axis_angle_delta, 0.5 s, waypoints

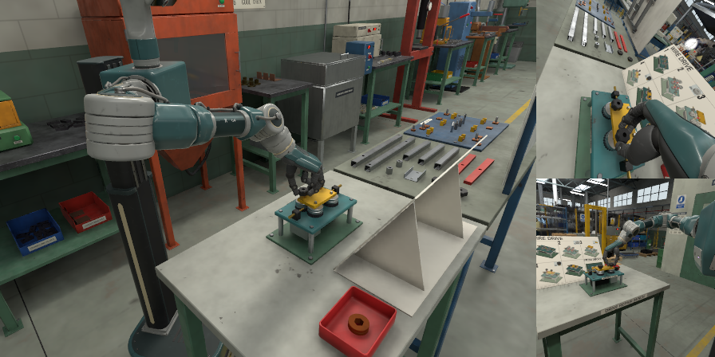R 505 -115 140, -2 1 -100, 92 38 -2, 19, tips 15 30 124, 24 64 126, 6 64 125, -10 43 56, -22 41 51. Base. Camera 585 -860 566, -20 86 -46, 98 21 -3

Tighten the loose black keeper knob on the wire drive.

position: 0.0 0.1 -0.1; rotation: -0.02 0.00 -1.00 61.3; gripper: 0.5; thumb: 0.4 1.8 -0.6; index: -0.1 -0.8 -0.2; middle: 0.1 -0.7 -0.3; ring: 0.0 0.0 0.0; little: 0.1 -0.1 0.1
base: 0.0 0.0 0.0
